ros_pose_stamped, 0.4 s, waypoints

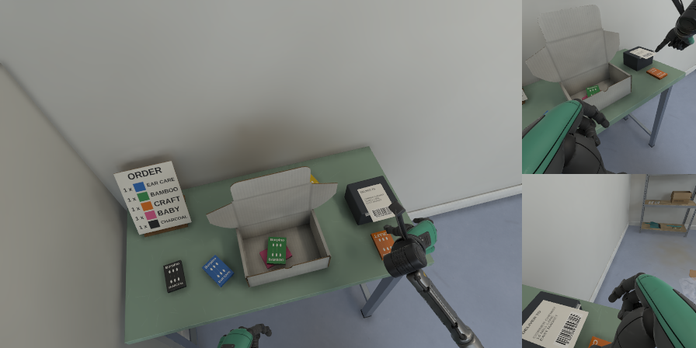R 639 -209 132, 61 5 -79, 7 -100 -1, 44, tips 15 6 124, 15 87 125, 6 44 74, -10 40 66, -22 39 59. L 397 192 157, -9 -49 -87, -98 21 -2, 46, tips 15 -5 124, 15 -88 126, 6 -43 74, -10 -40 66, -22 -39 59. Base. Camera 296 152 933, 59 -2 -81, -15 -99 -8
right_pose: {position: {x: 0.6393, y: -0.2093, z: 0.1318}, orientation: {x: -0.945, y: -0.032, z: -0.325, w: 0.015}}
right_gripper: {position: 0.0443}
right_thumb: {thumb_x: 0.0154, thumb_y: 0.0061, thumb_z: 0.1245}
right_index: {index_x: 0.0149, index_y: 0.0869, index_z: 0.1253}
right_middle: {middle_x: 0.0062, middle_y: 0.0438, middle_z: 0.0743}
right_ring: {ring_x: -0.0102, ring_y: 0.0404, ring_z: 0.0658}
right_little: {little_x: -0.0217, little_y: 0.0394, little_z: 0.0594}
left_pose: {position: {x: 0.3973, y: 0.1923, z: 0.1565}, orientation: {x: 0.604, y: -0.754, z: 0.168, w: 0.196}}
left_gripper: {position: 0.0461}
left_thumb: {thumb_x: 0.0146, thumb_y: -0.0047, thumb_z: 0.1243}
left_index: {index_x: 0.0149, index_y: -0.0883, index_z: 0.1256}
left_middle: {middle_x: 0.0061, middle_y: -0.0433, middle_z: 0.0739}
left_ring: {ring_x: -0.0096, ring_y: -0.0403, ring_z: 0.0659}
left_little: {little_x: -0.0217, little_y: -0.0395, little_z: 0.0592}
base: {forward: 0.0000, left: 0.0000, turn_left: 0.000}

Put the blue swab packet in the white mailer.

right_pose: {position: {x: 0.6417, y: -0.2101, z: 0.1298}, orientation: {x: -0.946, y: -0.032, z: -0.323, w: 0.015}}
right_gripper: {position: 0.0447}
right_thumb: {thumb_x: 0.0153, thumb_y: 0.0061, thumb_z: 0.1245}
right_index: {index_x: 0.0149, index_y: 0.0870, index_z: 0.1253}
right_middle: {middle_x: 0.0062, middle_y: 0.0438, middle_z: 0.0744}
right_ring: {ring_x: -0.0102, ring_y: 0.0405, ring_z: 0.0653}
right_little: {little_x: -0.0215, little_y: 0.0395, little_z: 0.0595}
left_pose: {position: {x: 0.3998, y: 0.1915, z: 0.1555}, orientation: {x: 0.605, y: -0.754, z: 0.167, w: 0.197}}
left_gripper: {position: 0.0470}
left_thumb: {thumb_x: 0.0136, thumb_y: -0.0039, thumb_z: 0.1243}
left_index: {index_x: 0.0149, index_y: -0.0885, index_z: 0.1256}
left_middle: {middle_x: 0.0061, middle_y: -0.0434, middle_z: 0.0740}
left_ring: {ring_x: -0.0097, ring_y: -0.0403, ring_z: 0.0655}
left_little: {little_x: -0.0214, little_y: -0.0393, little_z: 0.0588}
base: {forward: -0.0124, left: 0.0044, turn_left: -0.004}
